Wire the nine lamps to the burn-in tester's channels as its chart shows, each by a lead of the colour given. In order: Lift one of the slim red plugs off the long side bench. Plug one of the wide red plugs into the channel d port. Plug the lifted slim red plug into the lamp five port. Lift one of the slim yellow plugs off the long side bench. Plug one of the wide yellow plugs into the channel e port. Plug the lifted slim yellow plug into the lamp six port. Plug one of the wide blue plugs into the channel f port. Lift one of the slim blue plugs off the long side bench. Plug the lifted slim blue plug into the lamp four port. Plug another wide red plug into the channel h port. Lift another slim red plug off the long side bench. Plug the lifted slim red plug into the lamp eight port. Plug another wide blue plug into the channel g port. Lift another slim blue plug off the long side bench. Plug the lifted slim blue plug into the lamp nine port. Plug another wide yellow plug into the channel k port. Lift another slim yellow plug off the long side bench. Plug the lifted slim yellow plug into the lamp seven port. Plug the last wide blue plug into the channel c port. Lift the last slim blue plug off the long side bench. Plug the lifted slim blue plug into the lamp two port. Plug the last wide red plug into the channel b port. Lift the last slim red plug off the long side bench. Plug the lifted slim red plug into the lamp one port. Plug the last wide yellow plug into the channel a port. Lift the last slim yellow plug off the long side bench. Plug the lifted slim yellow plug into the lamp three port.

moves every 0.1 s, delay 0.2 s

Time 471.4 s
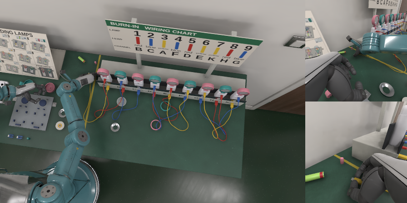C576 R412841374492581558599500514001t519535605i519558606m506544570e414796273 L359815331551579465443500418012t517472606i517434608m506456574e268795282

R500480500m500500497
R500480500t500501500i500498499
R500486500t501501500
R500493500m500500501
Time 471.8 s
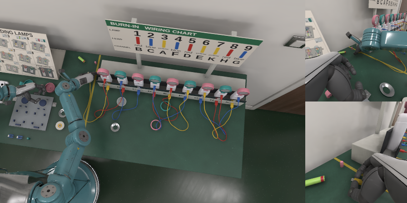C576 R412836373492581559599500513001t517535606i519558608m506544567e415796273 L359815331551579465443500418012t517472606i517434608m506456574e268795282

hold
hold
hold
R498498496500496499500 L504501503500498500500
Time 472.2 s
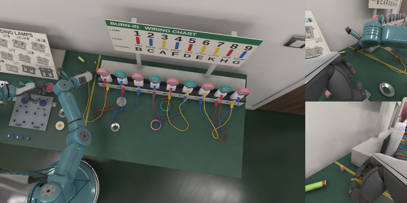C576 R412832373492581558599500513002t518534606i518558608m506544567e416795273 L359815331551579465443500418012t517472606i517434608m506456574e268795282

R496494491500492499500 L510503507500496500500
R492488484500486499500e528510485 L520506513500492499500
R488482478500480499500 L527508518500488499500
R485480473499475498500 L531509521500486499500
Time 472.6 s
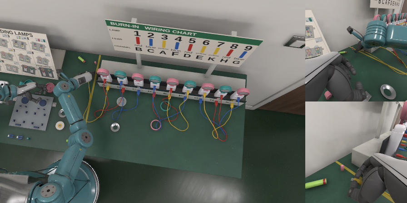C576 R411830371488581558598499521002t518534606i518558608m506544567e422798269 L362816333552579467447500415012t517472606i517434608m506456574e272795282

R484481471499472498500t500503499i500497499 L530508521500486499500
R483488470499471498500 L523507516500489500500
R483498470499472499500i501496499m500501499 L514504510501493500500
R482510470500472499500t500504499i501496498m500501498e531500476 L506502505
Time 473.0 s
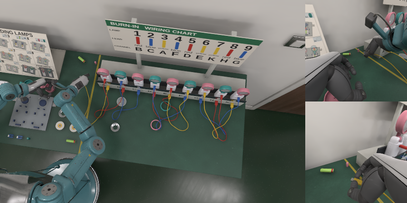C576 R404822359471582550583496555001t518534606i518558608m506544567e437801260 L374819342559578476463499407012t517472606i517434608m506456574e284795284

R482518471500472498500m500501497e529498477
R484522473499474498500i501495497 L501500500
R486522477499477499500m500500498
R490522484500484500500
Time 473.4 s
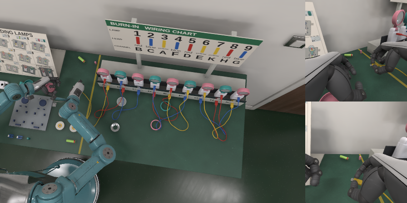C576 R395827346457583534555494583002t518534606i519557608m506545564e448801250 L377820344559578479467500406012t517472606i517434608m506456574e286796284

R494521491500491500500i500496498
R498519496500496500500
R500516499t500502499i500498499m500500502
R500512499m500500503
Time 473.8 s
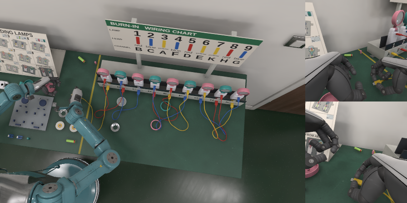C576 R391836340451584525537494593002t518534607i518557608m506545563e451802246 L377820344559578480467500406012t517472606i517434608m506456574e286796284

R500508500m500499503
Rm500499503
R500501500
hold
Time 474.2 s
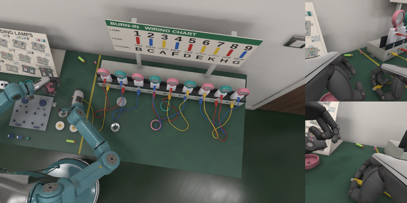C576 R391840339451584525536494593001t518534606i518558608m506544566e450803245 L377820344559578480467500406012t517472606i517434608m506456574e286796284

hold
Rt500501500i500499499
Rt499500500i500499500
Rt500499500i500501500
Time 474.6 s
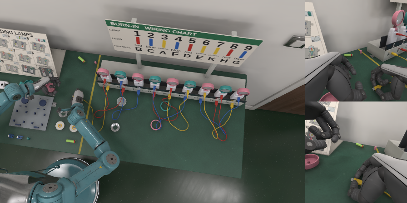C576 R392840339451584525537494593001t518535606i518558608m506543567e450803245 L377820344559578480467500406012t517472606i517434608m506456574e286796284

Rt500498500i500502500
Rt500497500i500503500
Rt500496501i500503500
Rt499492502i499506500m500500502
Rt499492502m500500504
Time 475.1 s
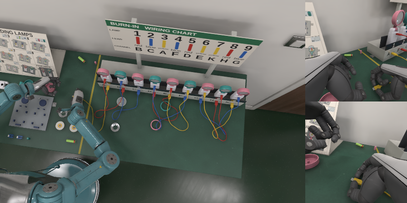C576 R392841339451584525537494593004t518533606i518560608m506543568e450803245 L377820344559578480467500406012t517472606i517434608m506456574e286796284

Rt498492501m500500505
Rm500500504
R501499499
R503495498t498498500
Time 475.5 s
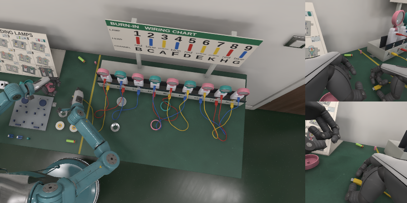C576 R392840339451584525537494593014t518526606i517566608m506543572e450803245 L377820344559578480467500406012t517472606i517434608m506456574e286796284

R507488496m500500501
R511481495t500503500
R511481495t501504500
R509485496t501504500e512488499
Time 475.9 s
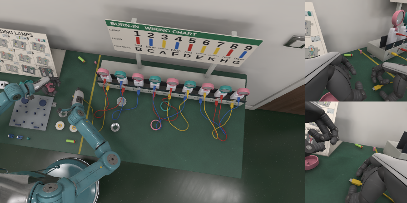C576 R393838338451584525537494593016t516523606i517566608m506543574e452802245 L377820344559578480467500406012t517472606i517434608m506456574e286796284

R505491498e509491500
R502496499e504496500
Re501499500
hold
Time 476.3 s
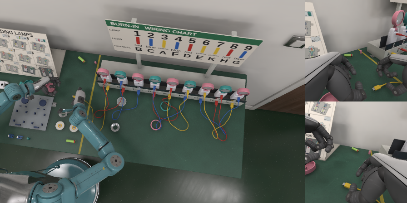C576 R397831337451584525537494593012t517528606i517566608m506543574e457798244 L377820344559578480467500406012t517472606i517434608m506456574e286796284

hold
R501495500 L504506499
R501488500 L509513497
R500478500 L517522494
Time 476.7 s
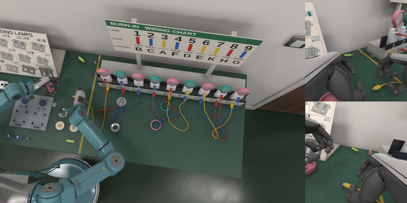C576 R397830337451584525537494593012t517528606i517566608m506543574e457797244 L378821344560578480467500406012t517472606i517434608m506456574e286796284

R499473500 L521527493
R500476500 L518524494
R500484500 L512516496
R500492500 L506508497
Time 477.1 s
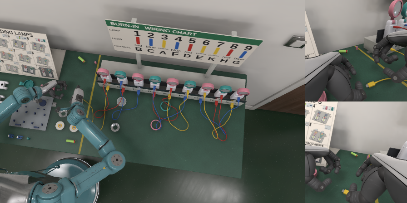C576 R397821337451584525537494593012t517528606i517566608m506543574e458794246 L385831341559578479467500406012t517472606i517434608m506456574e293799281

L502503499
R500500500
hold
L501500500
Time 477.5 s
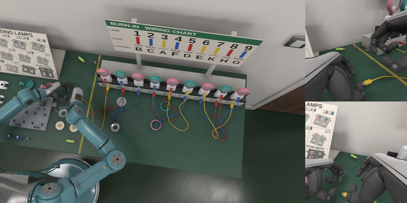C576 R397819337451584525537494593012t517528606i517566608m506543574e458793246 L387833341559578480467500406012t517472606i517434608m506456574e294799280

L503503499
L505507498500499500500
L509514497
L512517496500499500500e511500497
L512516496500499500500e509498500
